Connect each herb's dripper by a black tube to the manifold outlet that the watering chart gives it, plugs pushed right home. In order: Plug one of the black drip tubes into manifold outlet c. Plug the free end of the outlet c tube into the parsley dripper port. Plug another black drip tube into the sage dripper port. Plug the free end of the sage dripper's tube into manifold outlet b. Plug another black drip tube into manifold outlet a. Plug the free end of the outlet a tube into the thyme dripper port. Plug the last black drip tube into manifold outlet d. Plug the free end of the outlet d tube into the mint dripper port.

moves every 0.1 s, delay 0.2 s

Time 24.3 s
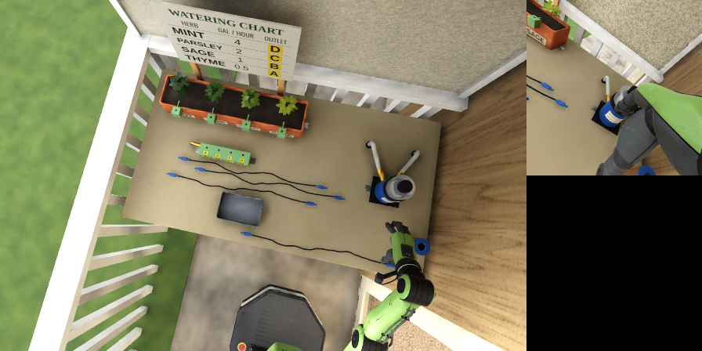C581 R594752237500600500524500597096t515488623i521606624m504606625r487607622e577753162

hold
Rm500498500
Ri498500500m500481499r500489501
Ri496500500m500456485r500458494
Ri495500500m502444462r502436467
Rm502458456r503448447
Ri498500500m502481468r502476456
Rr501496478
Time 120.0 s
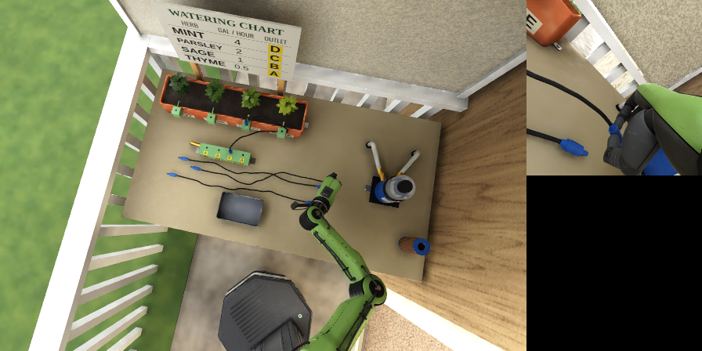C581 R560795291536591522541464584003t518534606i518559608m506545563r490543555e577753200

R487488515512505514500
R488488514511505514500
R488488514511505515500
R488489514511505515500
R488489515510506515500
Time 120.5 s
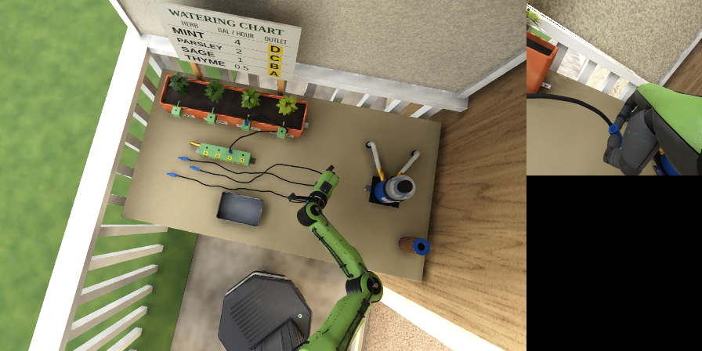C581 R553789300515591538559461571003t518534606i518559608m506545563r490543555e574754202

R487488515510506515500
R486488515510505515500
R486488516509505516500
R486488517509505516500
R485488517509505516500
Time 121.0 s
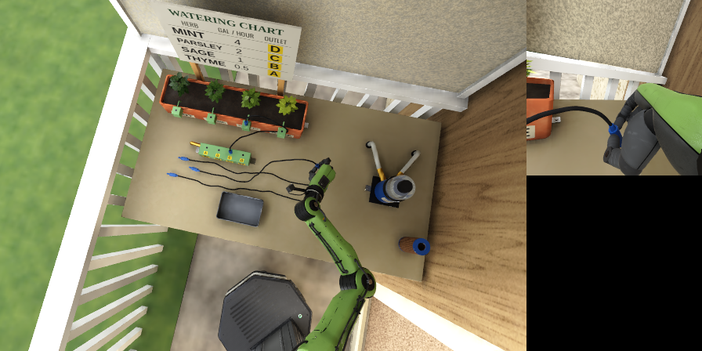C581 R545783309494585553575469558003t518534606i518559608m506545563r490543555e569756206

R485487518508504516500
R483486520508504516500
R481485523508503517500t500507497
R478484526508502517500
R477485527506501515500
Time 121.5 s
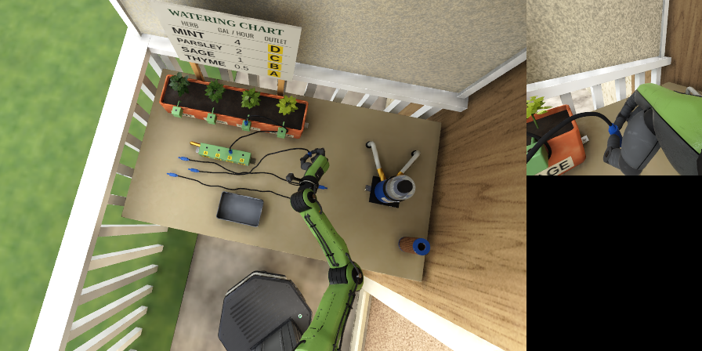C581 R535775320474571565586486548003t518534606i518559608m506545563r490543555e559759211

R479488525504499511500t501508496i502492495
R483492521503498507500t501509495i502490494
R488497515501498504500t501511494i502489493
R493499508t501510495i502490494
R497500503t501507497i502493496
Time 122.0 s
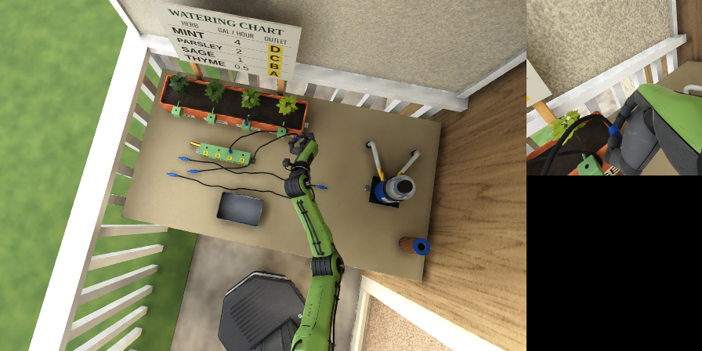C581 R524770332461561569587499549003t517534606i518559608m506545563r490543555e546759218

hold
hold
hold
hold
R495501503500499500500
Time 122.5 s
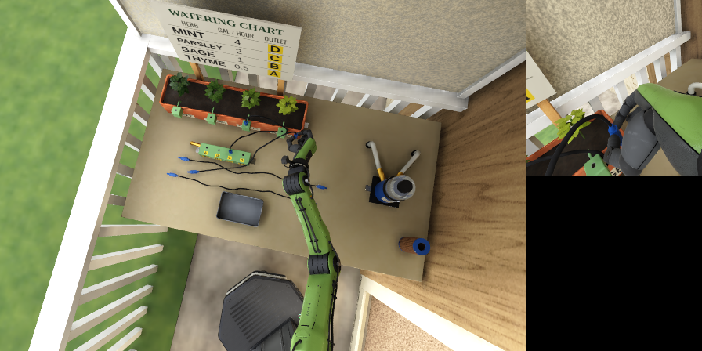C581 R524770333461561569587500549002t517534606i519559608m506545563r490543555e545759219

R490502507500497501500
R485503510501496501500
R483503511501495501500
R483505511501495501500
R484506510501495501500
